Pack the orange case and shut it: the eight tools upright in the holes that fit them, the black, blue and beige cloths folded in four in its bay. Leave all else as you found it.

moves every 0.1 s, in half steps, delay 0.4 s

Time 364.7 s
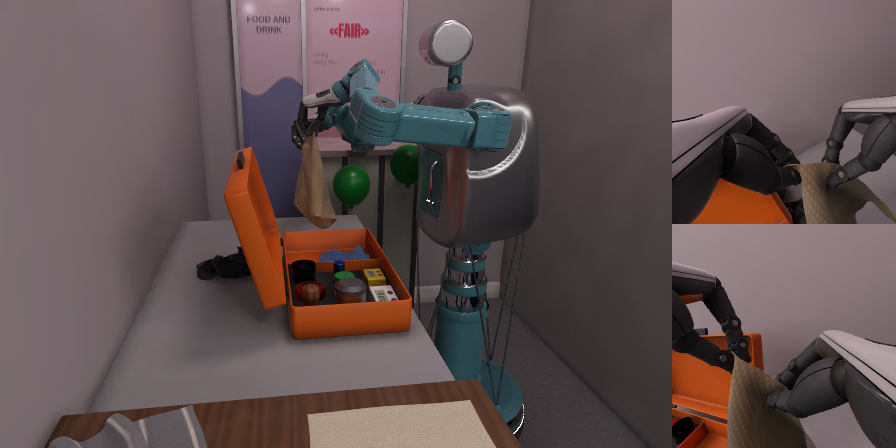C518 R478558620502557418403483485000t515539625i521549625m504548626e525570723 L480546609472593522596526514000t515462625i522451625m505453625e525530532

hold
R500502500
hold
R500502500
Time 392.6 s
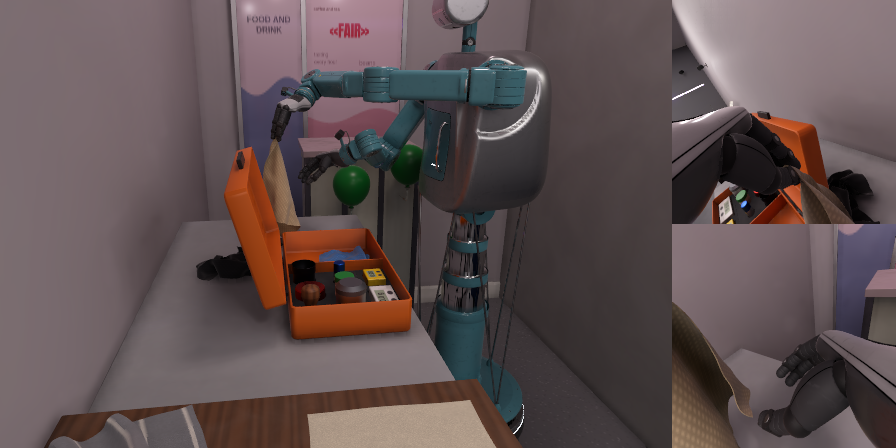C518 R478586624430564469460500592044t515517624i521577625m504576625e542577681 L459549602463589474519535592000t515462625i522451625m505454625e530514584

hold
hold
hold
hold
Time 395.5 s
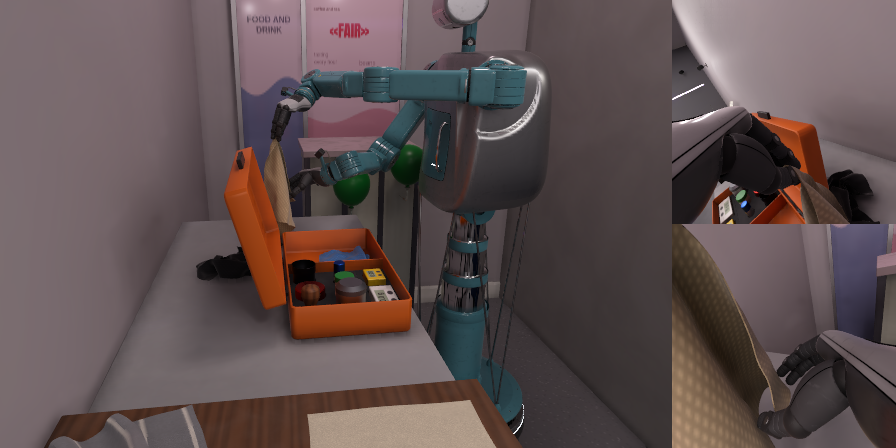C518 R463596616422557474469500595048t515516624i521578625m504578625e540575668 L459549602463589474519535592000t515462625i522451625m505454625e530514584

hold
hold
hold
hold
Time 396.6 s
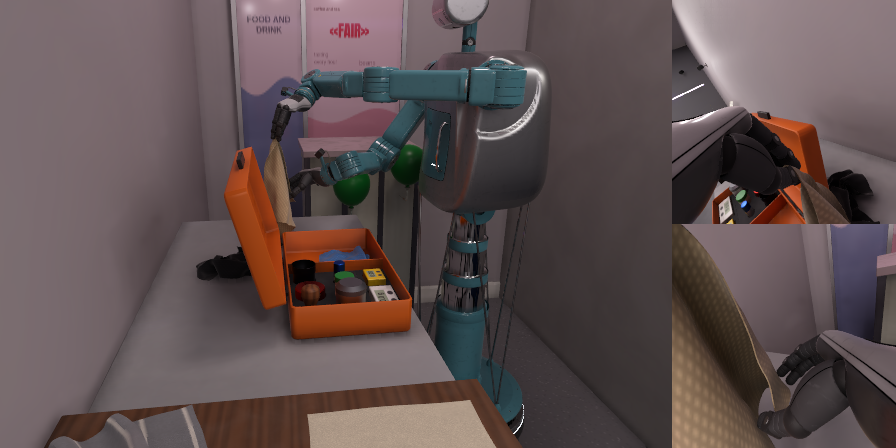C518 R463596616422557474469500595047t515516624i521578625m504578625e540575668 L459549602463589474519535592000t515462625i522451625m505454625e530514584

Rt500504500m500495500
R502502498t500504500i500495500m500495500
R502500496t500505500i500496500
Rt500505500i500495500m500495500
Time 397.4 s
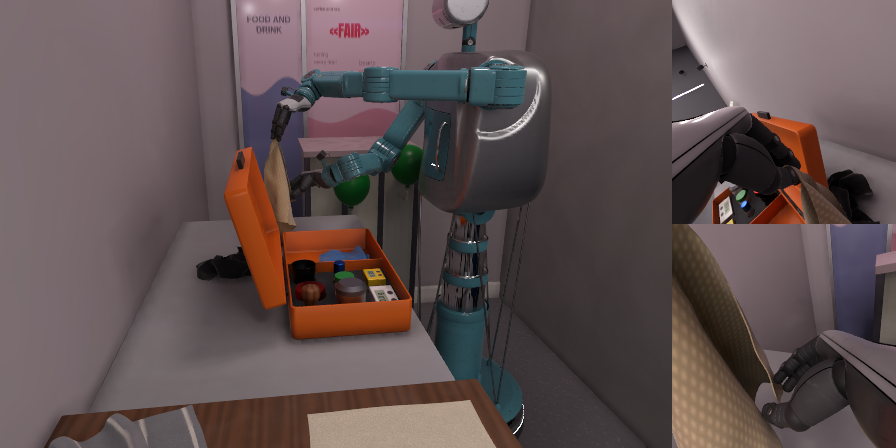C518 R464597615422557474468500595025t515527625i521566625m504566625e541575667 L459549602463589474519535592000t515462625i522451625m505454625e530514584

Rt500505500i500495500m500495500
R500500498t500505500i500495500m500495500
R500500498t500505500i500495500m500495500
R500500496t500505500i500495500m500495500
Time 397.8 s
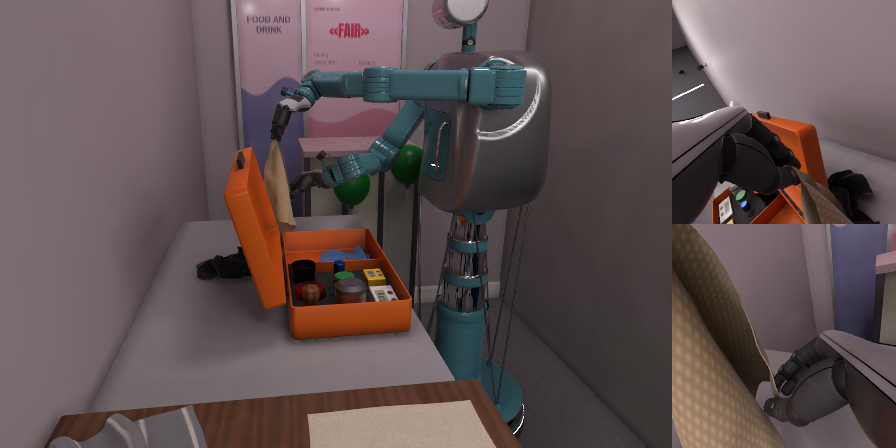C518 R464597615422557474469500595013t515532625i521560625m504561625e540575667 L459549602463589474519535592000t515462625i522451625m505454625e530514584

Rt500505500i500494500m500495500
Rt500506500i500494499m500495500
Rt500507499i500493498m500495500
R502500500t500508499m500495500
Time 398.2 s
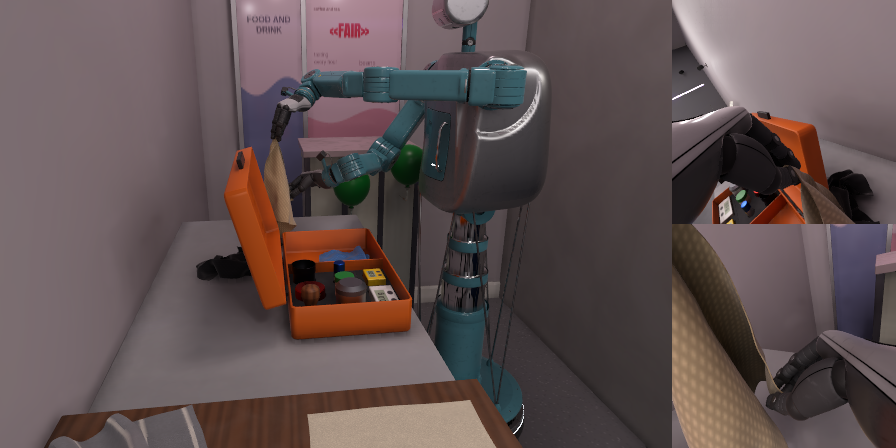C518 R464597614422557474469500595001t516538625i521555626m504554625e540575667 L459549602463589474519535592000t515462625i522451625m505454625e530514584

Rt500507497i499494498m500498498
R500500500t500512496i498491497m500497498
Rt501516494i498489496m501496497
Rt501515495
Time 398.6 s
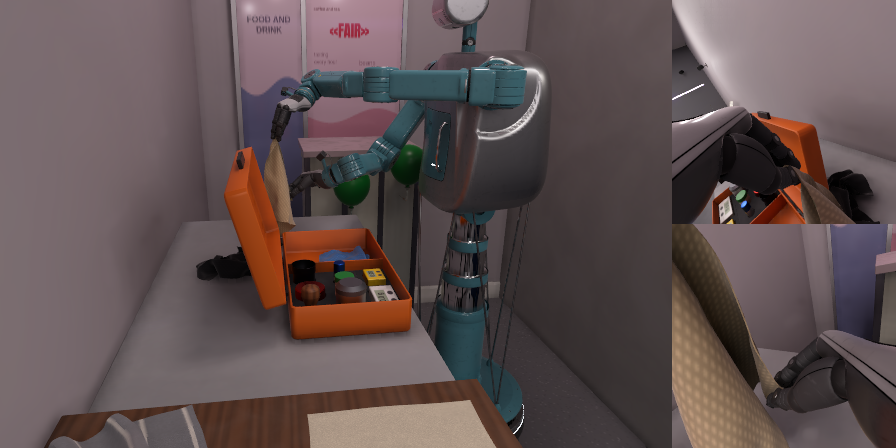C518 R464597614422557474469500595000t515540626i522552626m504550626e540575666 L459549602463589474519535592000t515462625i522451625m505454625e530514584

hold
hold
hold
R500498506502494498500 L500500498500504500500
R500494514506488496500 L502502498502508498500
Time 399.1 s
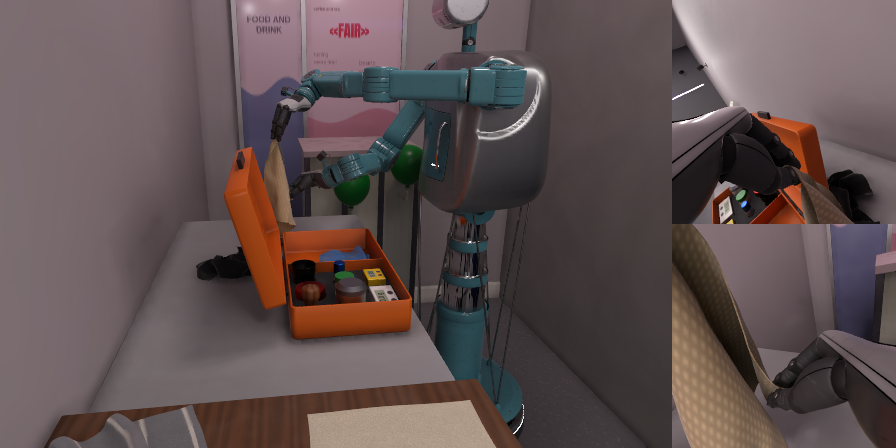C518 R464597614422557474469500595000t515540626i522551626m504549626e540575666 L459549602463589474519535592000t515462625i522451625m505454625e530514584

R500490520508484494500 L506502498502512496500
R500490524510482494500 L508502498502516494500
R500488526510480494500 L506502496502518494500e492490452
R500488526512478494500 L506502496504520494500
R498488528512478494500 L506502496504520494500
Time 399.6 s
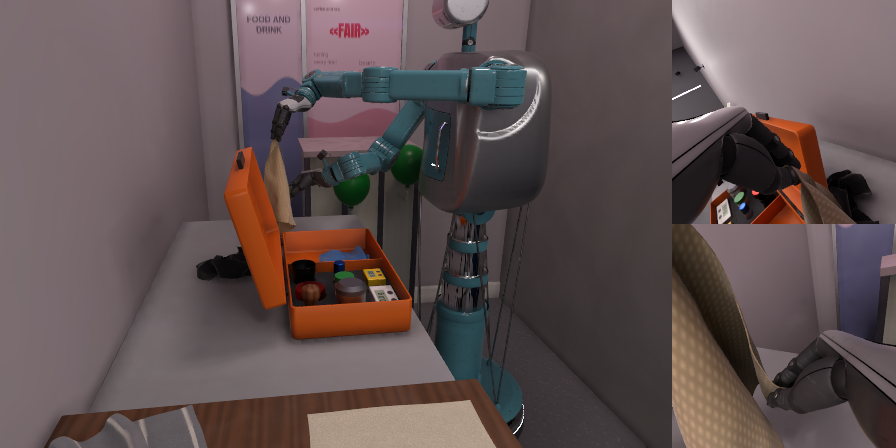C518 R464596615424559472465499594000t515540626i522551626m504549626e540575669 L459550602463590475522534591000t515462625i522451625m505454625e529514582

R498488528510478494500 L506504496504520494500
R498484528510478492500 L508504496504518494500
R498484526512478492500e486482550 L508506496502518492500
R498484526512478494500e486478550 L508506496502520492500
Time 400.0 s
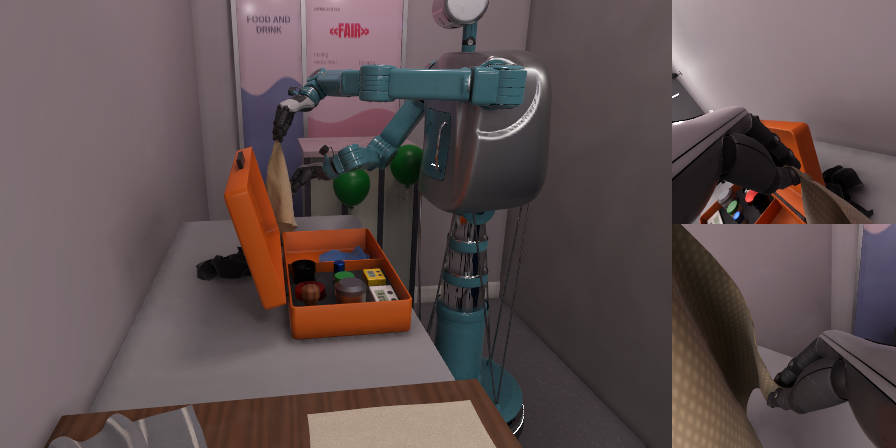C518 R464594620432565466451494587000t515540626i522551626m504549626e539575680 L461550602464591482535532588000t515462625i522451625m505454625e527513572

R498482528510478494500 L506508496504520494500
R498480528510480492500 L506508496504518494500
R496480526512480492500 L508510496504520494500
R496480526512478494500 L508508496504520494500
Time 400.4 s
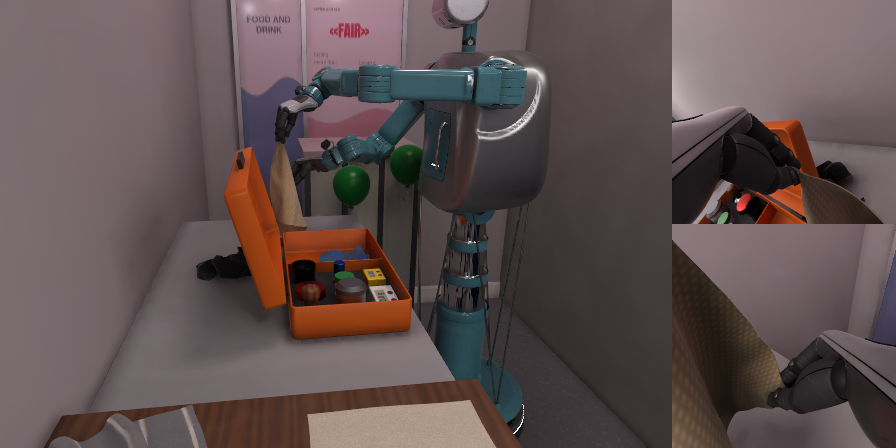C518 R465591626441571462437490577000t515540625i522551626m504549626e537572691 L462551601466593489548528583000t515462625i522451625m505454625e526513564

R498482528510478492500 L508508494502520494500
R498480528510478492500 L506510496502520494500
R498478524512478494500 L506512498504518494500e504498468
R496478522512478494500 L508512498504518494500
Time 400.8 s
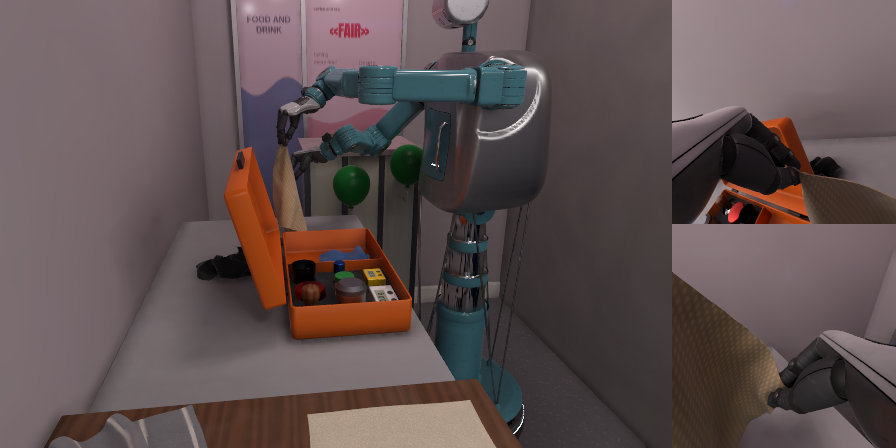C518 R464587632451577459425487565000t515540625i522551626m504550626e535567701 L464553601469595496562523575000t515462625i522451625m505454625e526513556

R496478522510478492500 L508510500504520494500
R498478522510478492500e492460534 L506512502504520494500
R498478522512478492500 L506514502502520494500
R498478522512478492500 L506514500502520494500
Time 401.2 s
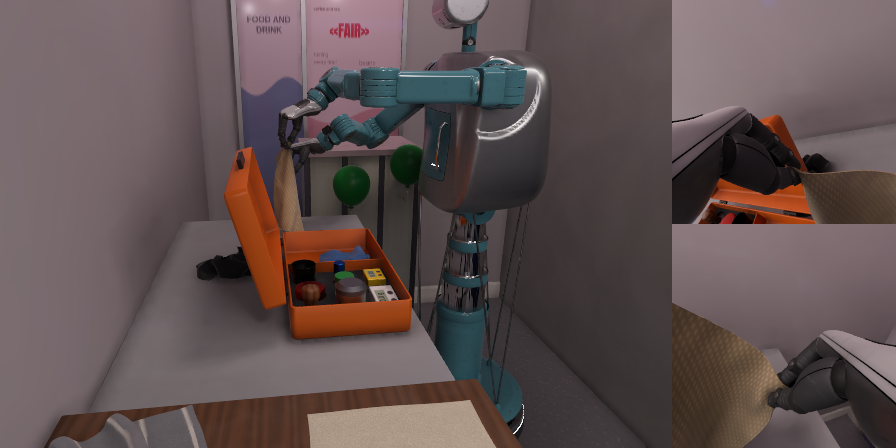C518 R464583637462583459415486551000t514540625i522551626m504550626e534562710 L466555600473596502573519566000t515462625i522451625m505454625e527514549

R498478520510478494500 L508514500504520494500
R498476520510478494500 L508512502504518494500
R498476520512478492500 L506512504504518494500
R498478518512478492500 L504512504504520494500
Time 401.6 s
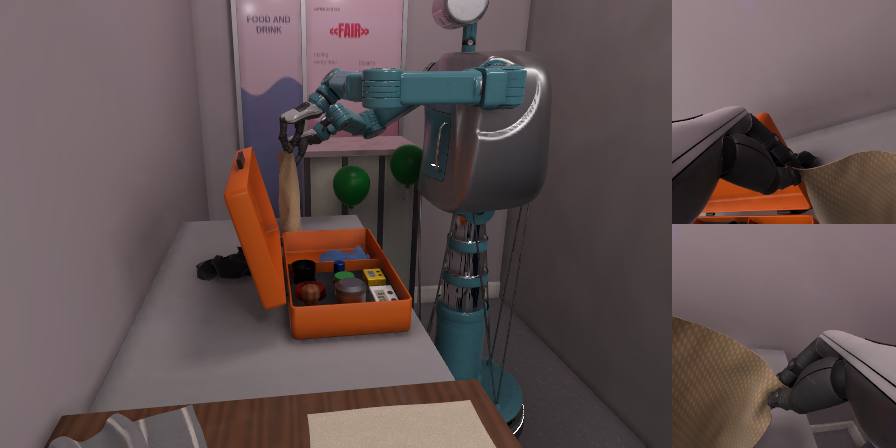C518 R464579642473588461407488535000t514540625i522551626m504550626e532554717 L467558601478597508582514555000t515462625i522451625m505454625e528514543

R498480516512478494500 L506512506504520494500
R498480514510478494500 L506510506502520496500
R500480514510480492500 L506510508502520496500
R500480514510480492500 L504510508504518494500
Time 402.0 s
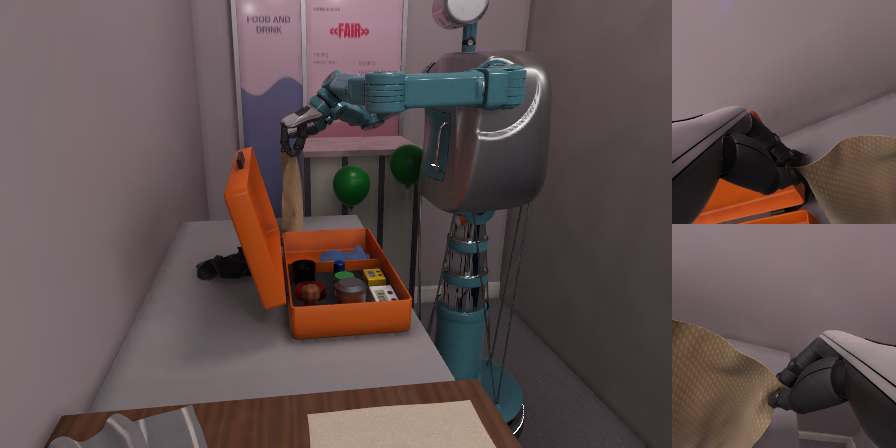C518 R464574646484592465402490519000t514540625i522550626m504550626e532547722 L469561601484598513590509543000t515462625i522451625m505454625e529516538

R500482512510480494500 L504510506504516494500
R498484512510484494500 L504508504502516496500e504498490
R500486510508486496500 L504508504502514496500
R500490506506488496500 L502506504502510498500
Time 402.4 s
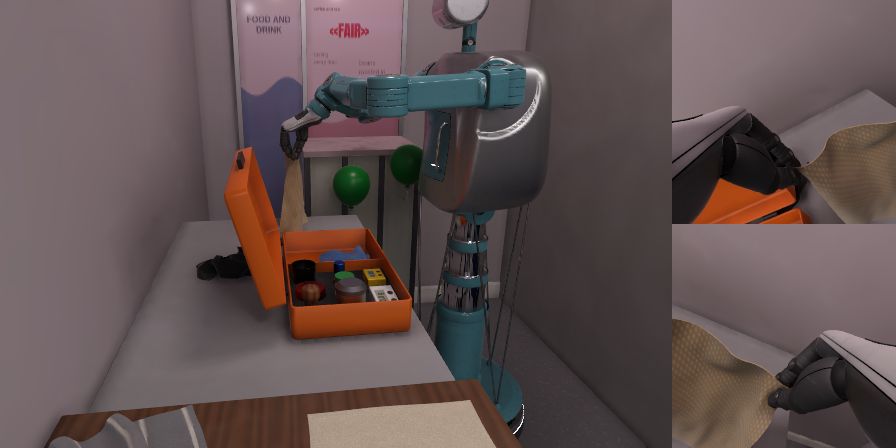C518 R465570650494595471400494502000t514540625i522550626m504550626e531542724 L470563603489598517595505529000t515462625i522451625m505453625e530518535

R500492504504492498500 L502506504502508498500
R500496502502496498500
hold
hold
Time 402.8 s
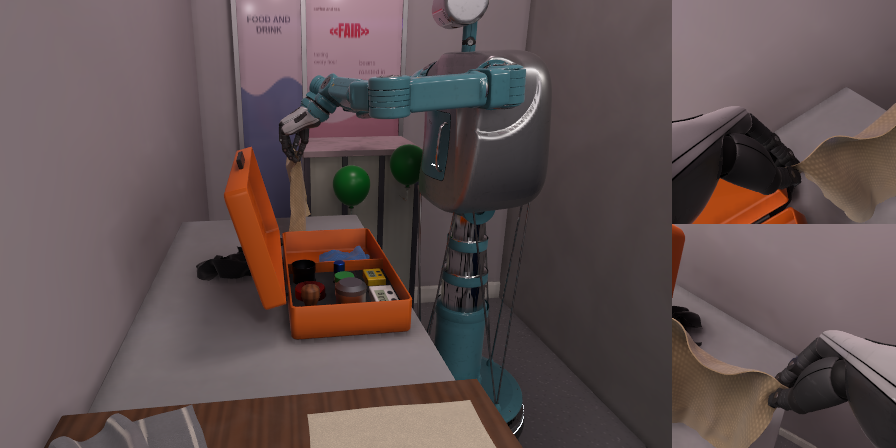C518 R465567653501597477401499489000t514540625i522550626m504550626e530538725 L472565604495598520598501518000t515462625i522451625m505453625e531518533

hold
hold
hold
hold
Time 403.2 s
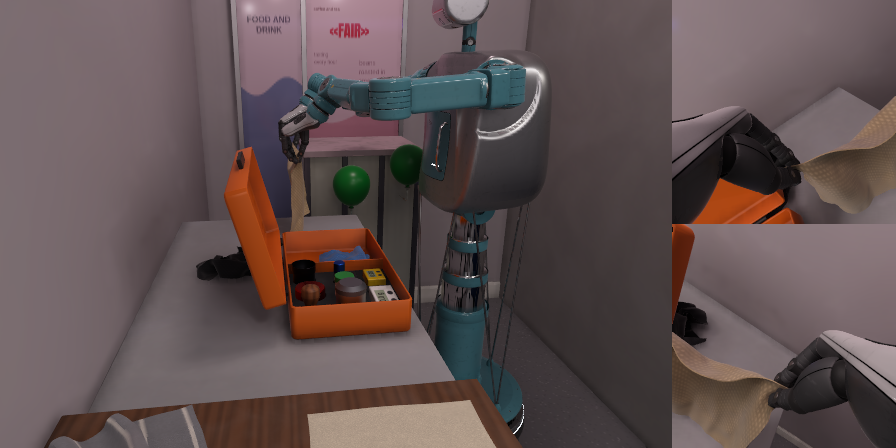C518 R465566653503598479401500485000t514540625i522550626m504550626e529537725 L472566605497598521599500515000t515462625i522451625m505453625e531519532

hold
hold
hold
hold
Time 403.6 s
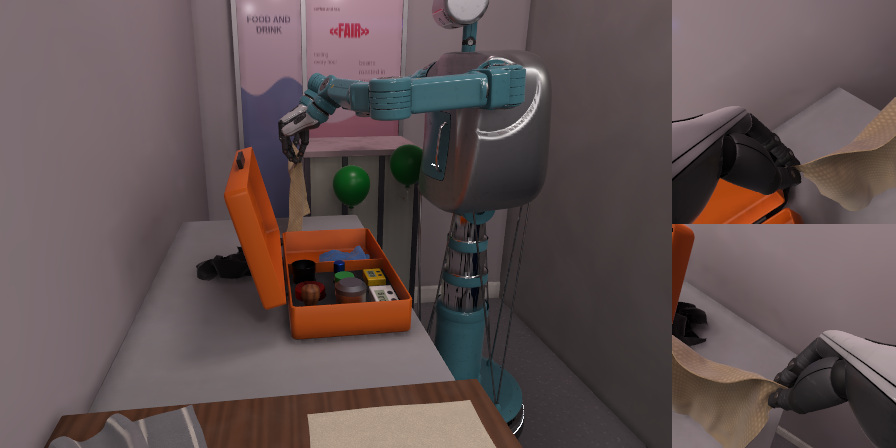C518 R465566653503598479401500486000t514540625i522550626m504550626e529537725 L472566605497598521599500515000t515462625i522451625m505453625e531519532

hold
hold
hold
hold
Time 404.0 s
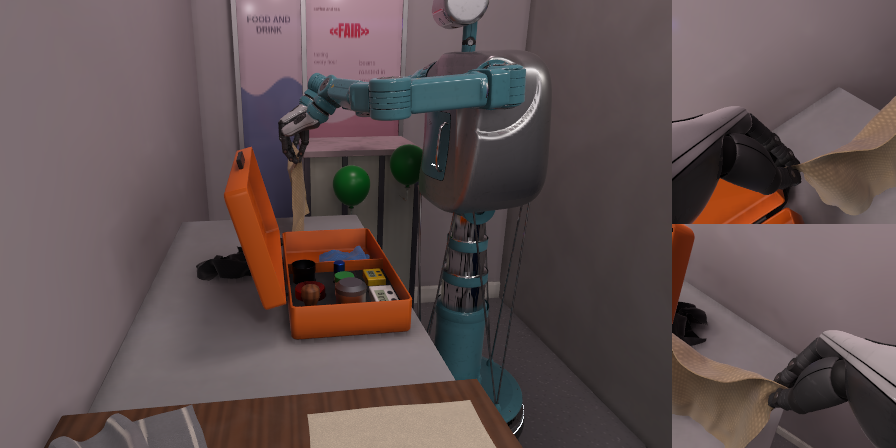C518 R465566653503598479401500486000t514540625i522550626m504550626e529537725 L472566605497598521599500515000t515462625i522451625m505453625e531519532

hold
hold
hold
hold
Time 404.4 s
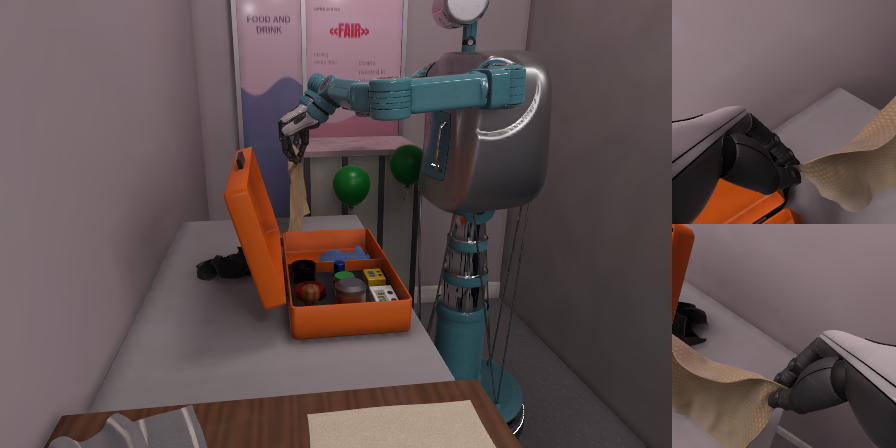C518 R465566653503598479401500486000t514540625i522550626m504550626e529537725 L472566605497598521599500515000t515462625i522451625m505453625e531519532

hold
hold
hold
hold
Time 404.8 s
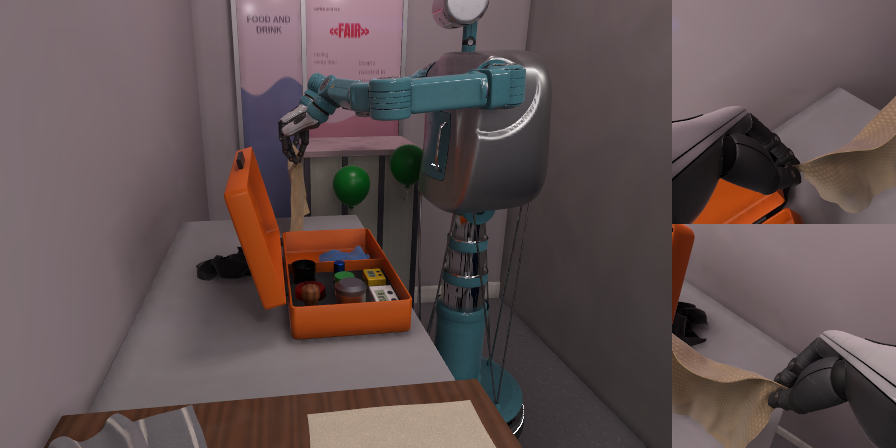C518 R465566653503598479401500486000t514540625i522550626m504550626e529537725 L472566605497598521599500515000t515462625i522451625m505453625e531519532

hold
hold
hold
hold
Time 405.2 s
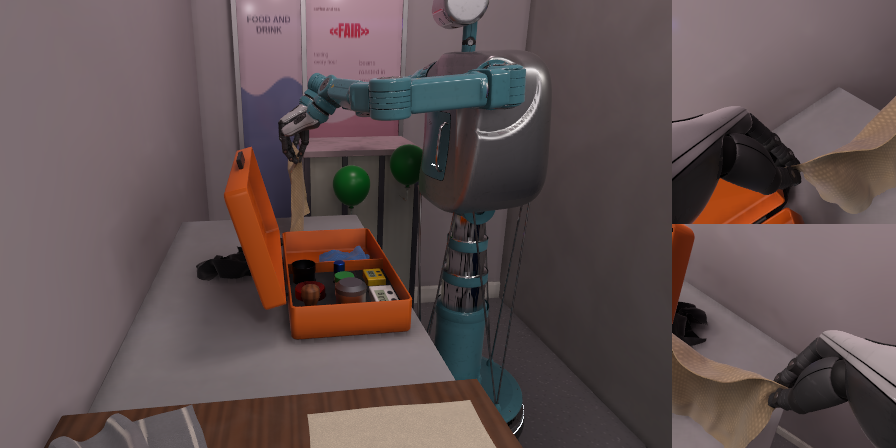C518 R465566653503598479401500486000t514540625i522550626m504550626e529537725 L472566605497598521599500515000t515462625i522451625m505453625e531519532

hold
hold
hold
hold
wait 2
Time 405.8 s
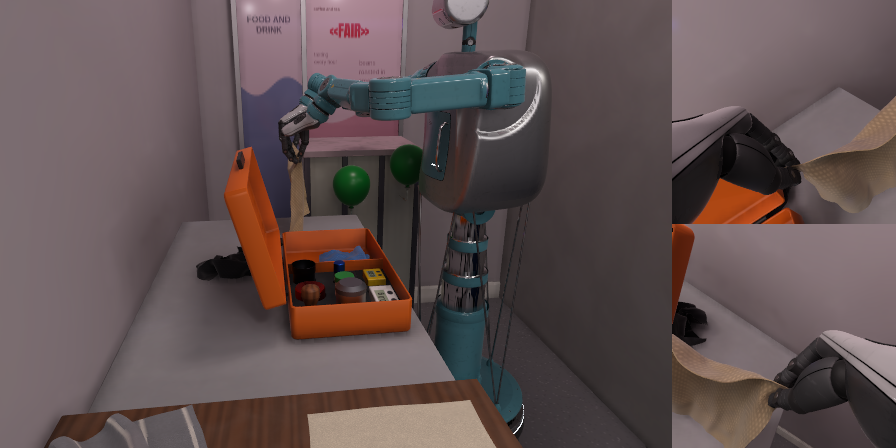C518 R465566653503598479401500486000t514540625i522550626m504550626e529537725 L472566605497598521599500515000t515462625i522451625m505453625e531519532

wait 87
R488500498504500500500 L490500498496500500500
R476500498506500500500 L478500496494500498500
R466502496510500502500 L466502494490500498500
R460502496512500502500 L460502492488500498500
R458502496512500502500 L458502490488500498500
R458504496514500504500 L458502490488500500500
R460504496514500504500 L462502492486500500500
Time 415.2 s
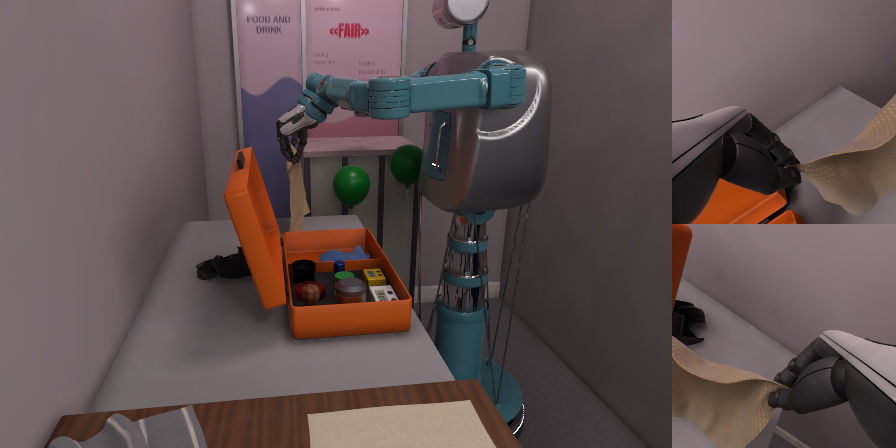C518 R462566653503598481401501486000t514540625i522550626m504550626e527537723 L470566604497598518599500515000t515462625i522451625m505453625e531518534

R468506496512500502500 L470506494488500498500
R488512498508500502500 L490514498492500500500
R510520502 L510520502
R526524504 L524524502e502504488
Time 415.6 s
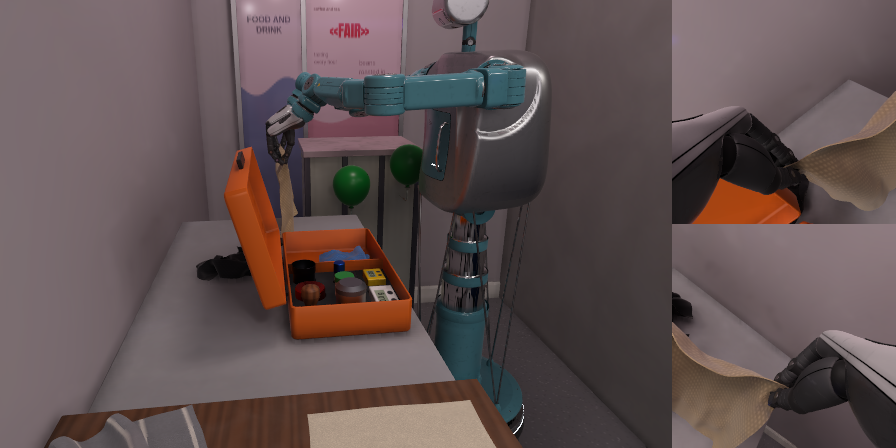C518 R454566653502600490401500486000t514540625i522550626m504550626e522536716 L461566602499600510599500515000t515462625i522451625m505453625e529517540

R534526506e516508524 L532524504
R538524506 L538524506
R540522506 L540524506
R540522506 L540522506
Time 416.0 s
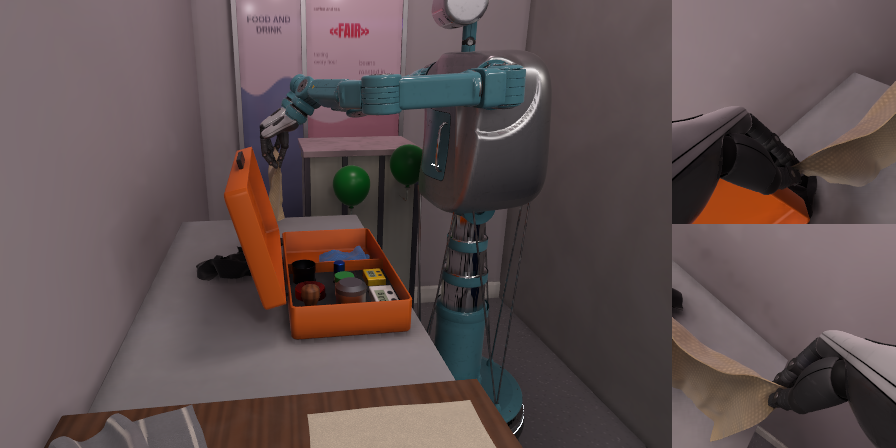C518 R450569653501600496401500486000t514540625i522550626m504550626e521536713 L458569601499600503599500515000t515462625i522451625m505453625e528518544

R540520506 L540520506500500498500
R540520506 L542520506
R542520506 L542520506
R542520506 L540520506
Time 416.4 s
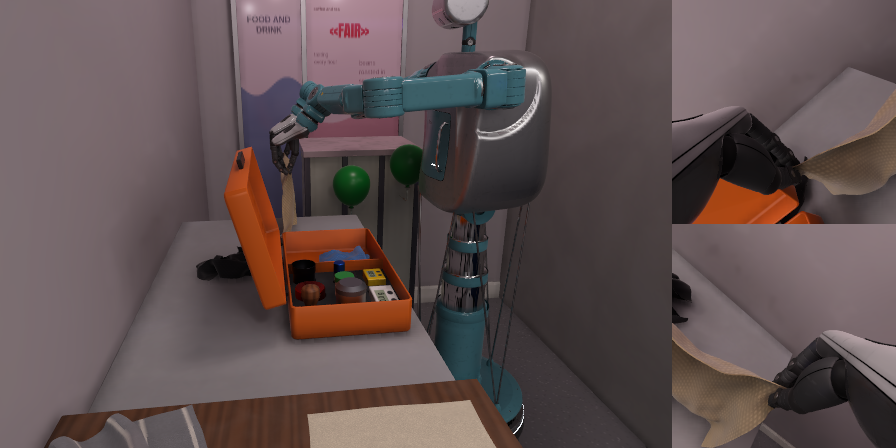C518 R458574654500600496401500486000t514540625i522550626m504550626e524538718 L466574602499600503599501515000t515462625i522451625m505453625e529519541

R540520506 L540520508
R542520506 L542520506e502506496
R542518506500500496500 L542518506500500498500
R542518506 L540516506500500496500
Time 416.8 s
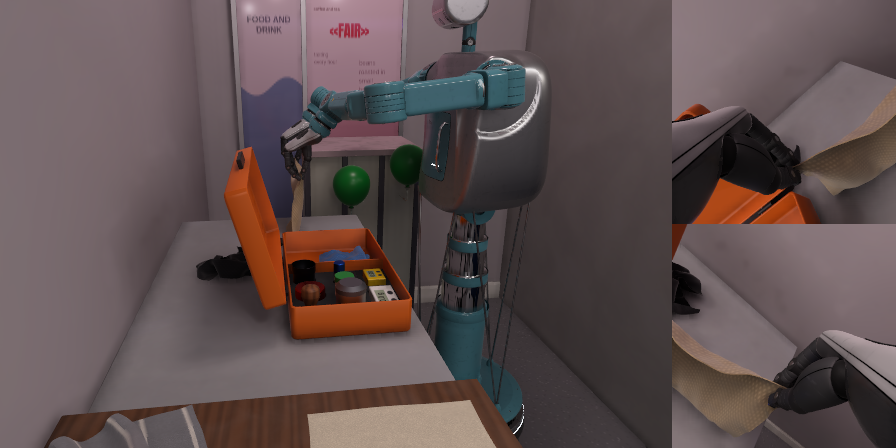C518 R467579655500600496401500486000t514540625i522550626m504550626e529540723 L475578603499600504599500515000t515462625i522451625m505453625e529522538

R540518506502500494500 L540518506500500494500
R540518508502500494500 L542518506500500494500
R540518508502500494500 L542518508500500494500
R542518506e514496516 L542518508500500494500
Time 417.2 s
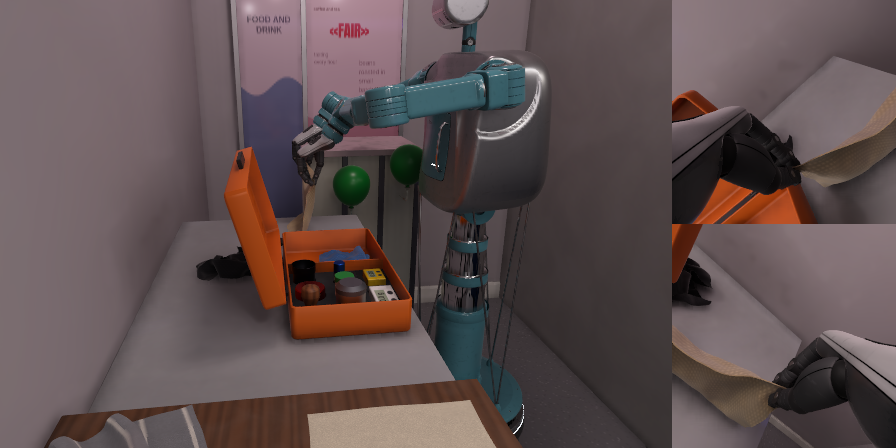C518 R476583656501600496401501486000t514540625i522550626m504550626e533542727 L484583605500600504599500515000t515462625i522451625m505453625e530524537

R540518506500500494500 L540520506502500494500
R538522506500500492500 L538522506502500494500e502510500
R534526504502500490500 L534524506500500492500
R532528504502498490500 L532530506500500488500
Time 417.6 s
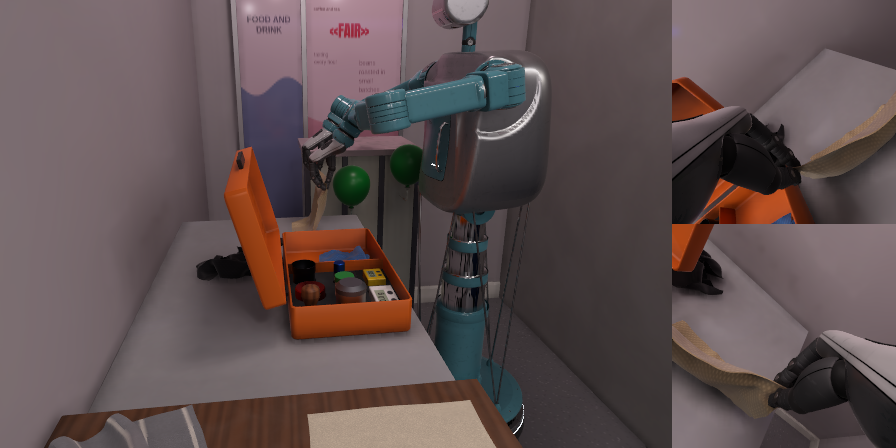C518 R485586658505600497401504486000t514540625i522550626m504550626e537543730 L493586606503600504599496515000t515462625i522451625m505453625e531527537

R530532504502498488500 L530534504502500488500
R524536504502500488500 L524534504502500488500
R518536502502500488500 L518534502502500488500
R512532502502500488500 L512532502502500488500
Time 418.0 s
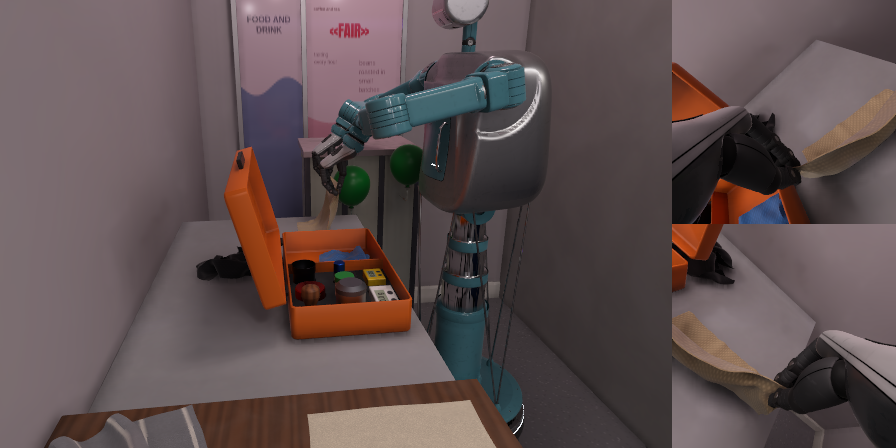C518 R493591659510600498401509486000t514540625i522550626m504550626e539543733 L501591607508600504599492515000t515462625i522451625m505453625e531529537

R506528500502500490500 L506528500502500490500
R504524500500500492500 L502524500502500492500
R502518500500500494500 L502518500502500494500
R500510502 L502510500
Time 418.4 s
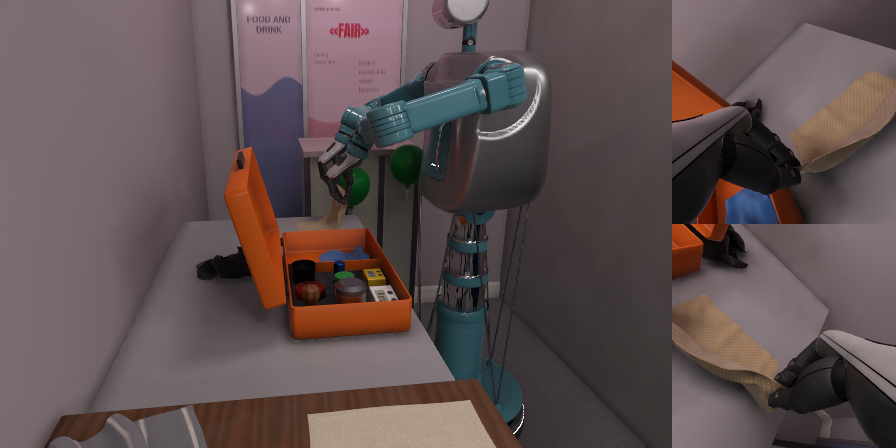C518 R499598660518598499403518485000t514540625i522550626m504550626e541545733 L507598608517598506597482515000t515462625i522451625m505453625e532534537

hold
L498500500
hold
hold
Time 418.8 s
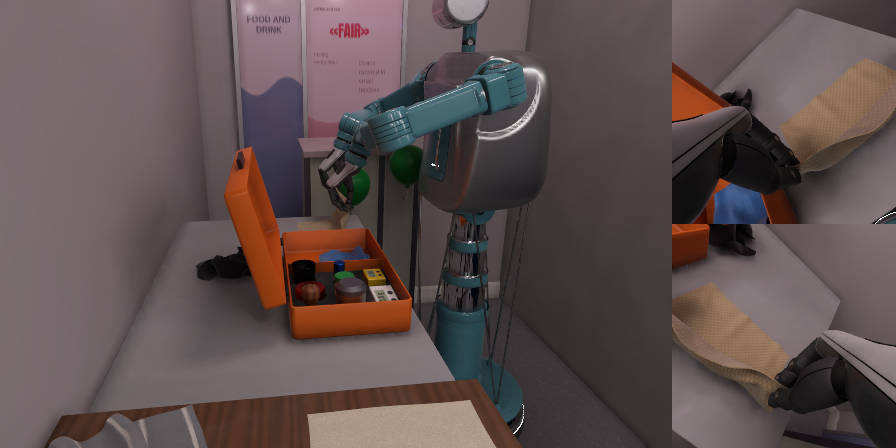C518 R500603660524597500404524486000t514540625i522550626m504550626e541546732 L508603608523597507596476515000t515462625i522451625m505453625e533537537

hold
R500498500
hold
hold
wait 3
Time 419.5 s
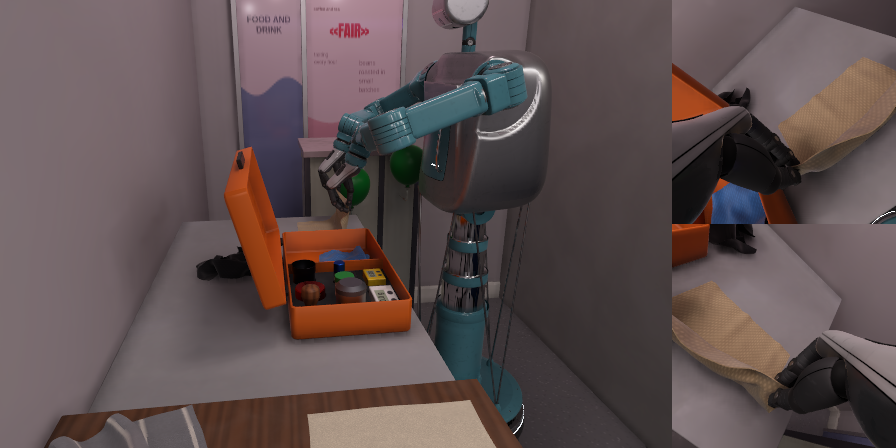C518 R500604660524597500404524486000t514540625i522550626m504550626e541546732 L508604608523597507596476514000t515462625i522451625m505453625e533537537

hold
R500498500 L500498500
Re496502500 Le494496500
Re494508502 Le492500498
Re492514502 Le490510498
R500498500e490518504 L500498500e490516496
Re490522504 Le488520496
R500498500e488526504 Le488520496
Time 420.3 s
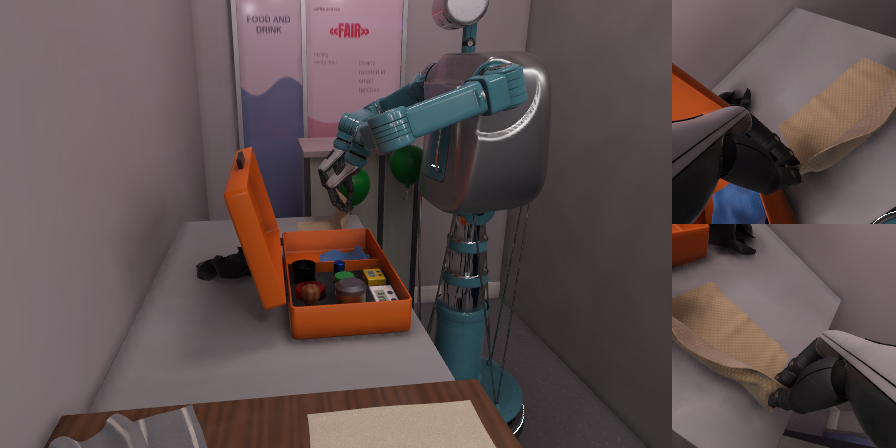C518 R500603660524597500404524486000t514540625i522550626m504550626e541546732 L508604608523597507596476514000t515462625i522451625m505453625e533537537

Re486526502 Le486522496
Re486528502 Le486522496
Re486526502 Le486522498
R500500500e486524502 Le486520498
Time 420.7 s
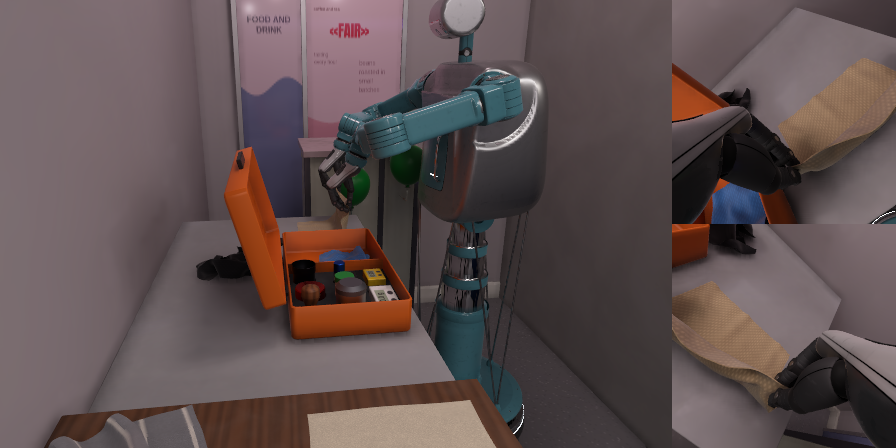C518 R500603660524597500404524486000t514540625i522550626m504550626e539550733 L508604608523597507596476514000t515462625i522451625m505453625e531540536

Re488522500 L500502500e488518498
R500502500e490518500 Le490516500
Re492512500
hold
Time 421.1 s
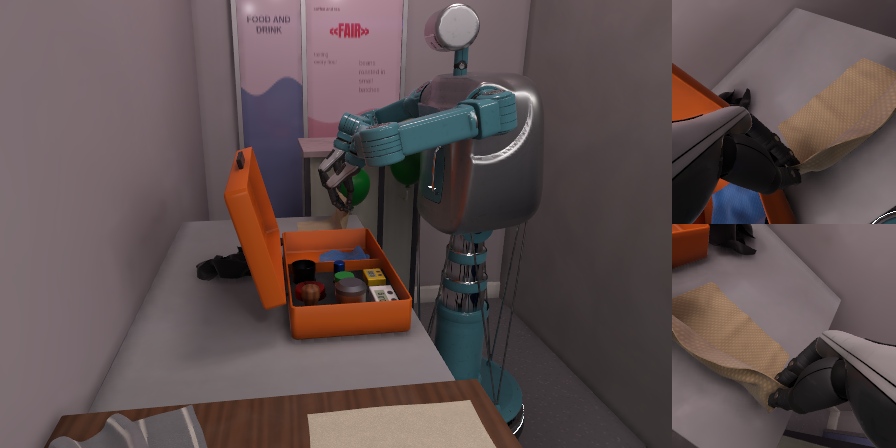C518 R500603660524597500404524486000t514541625i522550626m504550626e536556733 L508604608523597507596476514000t515462625i522451625m505453625e528545535

hold
hold
hold
hold
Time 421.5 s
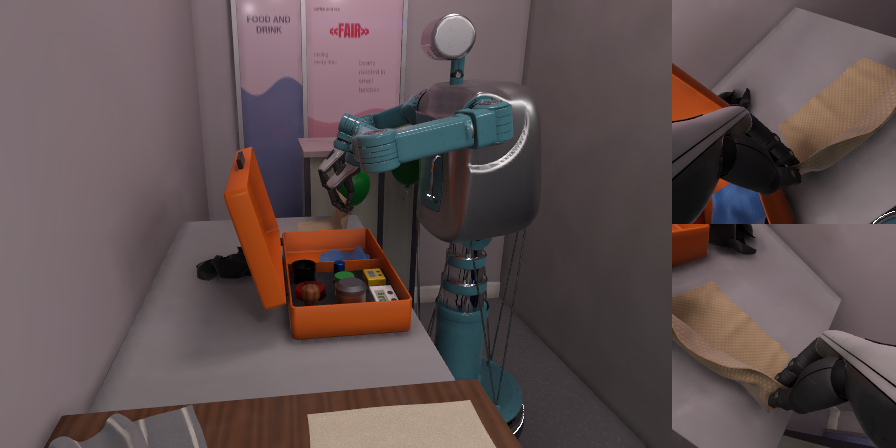C518 R500604660524597500404524486000t514540625i522550626m504550626e534560734 L508604608523597507596476514000t515462625i522451625m505453625e526548535

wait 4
R492504498500500496500 L492504498500500496500
R484508498502500492500 L484508496500500492500
R478512498502500490500 L476512494502500490500
R474514498502500486500 L472514492502500488500
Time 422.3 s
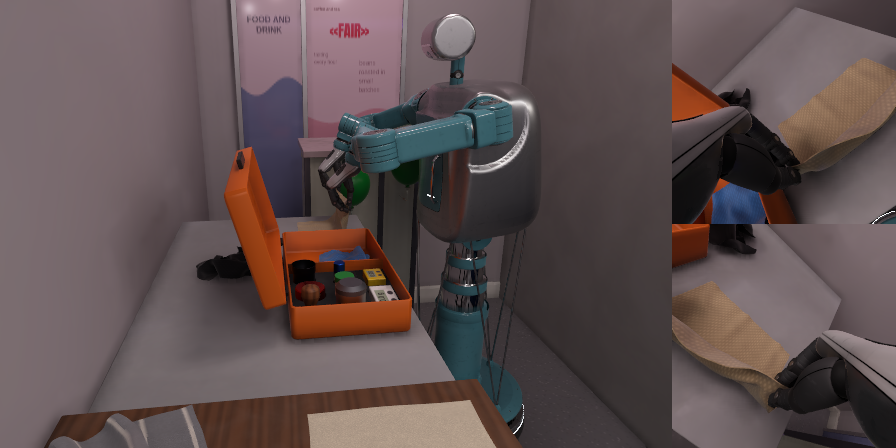C518 R500604660524597500404524486000t514541625i522550626m504550626e534560734 L508604608523597507596476514000t515462625i522451625m505453625e525548535

R472516498502502486500 L470516492502502486500
R470516498502502486500 L468518492502502486500
R472518496502500488500 L468518494502500488500
R472520496502500490500 L470520494502500488500
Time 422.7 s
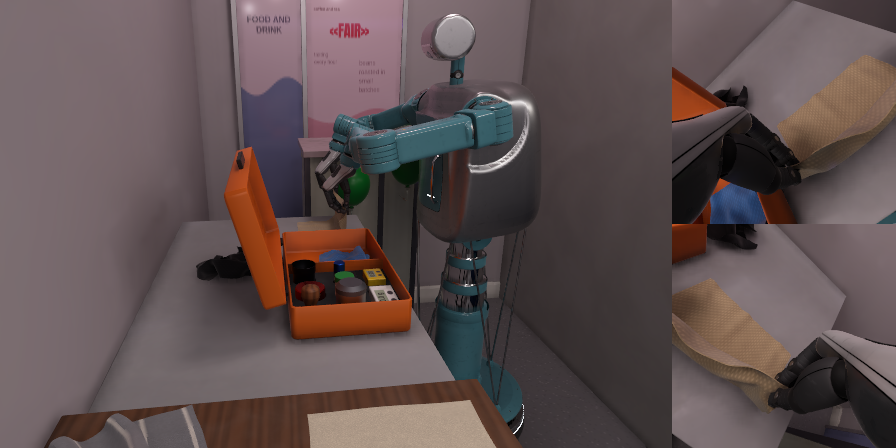C518 R498605660529596501405529486000t514541625i522550626m504550626e532561732 L505605608528596508595471514000t515462625i522451625m505453625e526549535

R474522496502500490500 L470520496502500490500
R474522496502500490500 L470520496502500490500
R474520496502500490500 L470522496502500490500
R474520496502500490500 L472522496502500490500
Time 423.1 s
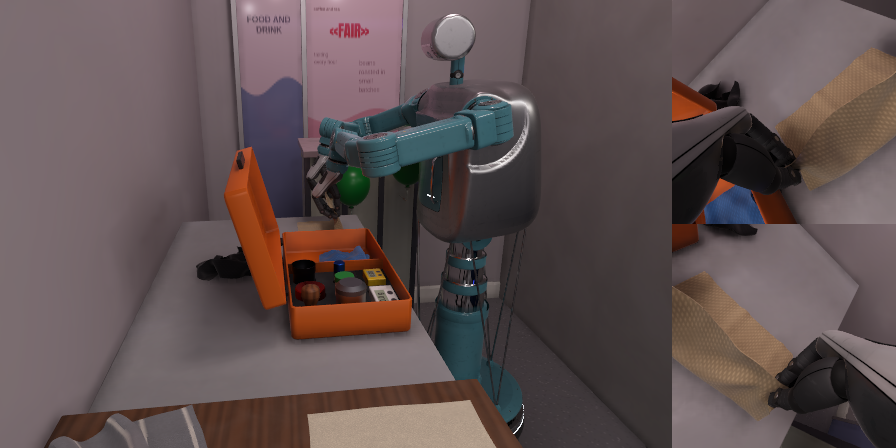C518 R492608659539592502409539487000t514541625i522550626m504550626e528562727 L499609606538592508591461513000t515462625i522451625m505453625e526551535

R474522496502500492500 L472522496502500492500
R476524498502500492500 L472522496502500492500
R476524498500500492500 L474524496500500494500
R476524496500500494500 L476524496500500494500
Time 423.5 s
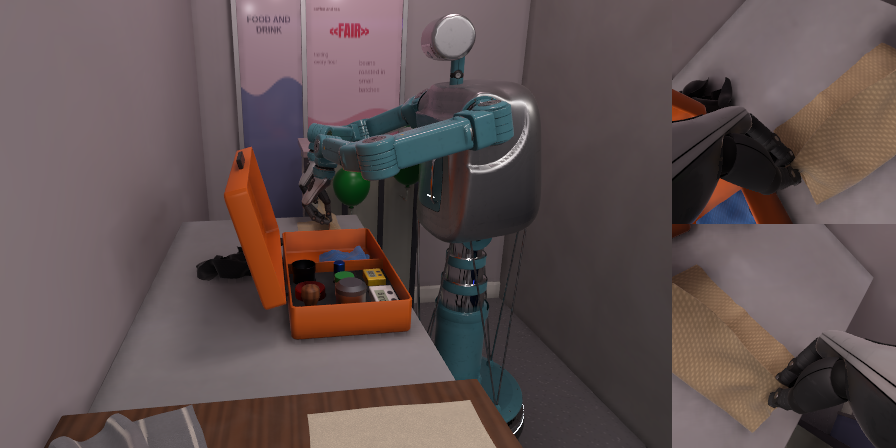C518 R487613658546589503412546488000t514541625i522550626m504550626e525564722 L493613605545589510588454513000t515462625i522451625m505453625e526553538

R478524496500500496500 L474524496502498494500
R478524496502500496500 L474524496502500494500
R478524498502500496500 L476524496500500496500
R480524498500500496500 L478524496500500498500
